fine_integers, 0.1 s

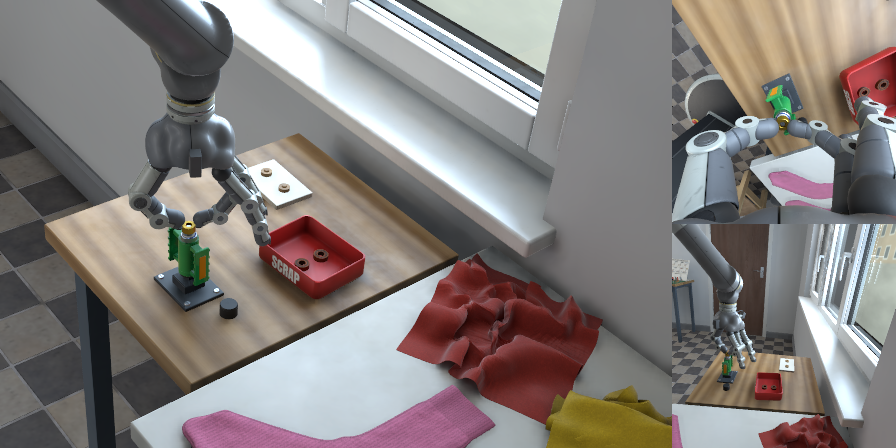R 514 -117 112, 0 0 -100, 60 -80 0, 10, tips 0 -19 158, 30 100 175, 0 14 160, -30 95 176. Base. Camera -487 -713 1007, 74 29 -60, 42 -91 8
51401,-11682,11245,-29779,-9908,47,1009,0,-1895,15805,3034,9970,17463,0,1444,16016,-3034,9451,17620,0,0,0

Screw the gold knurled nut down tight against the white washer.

51212,-11804,11142,-31278,-2566,21,0,0,-1006,15289,3034,9922,17488,0,-124,15141,-3034,9489,17651,-7,0,3
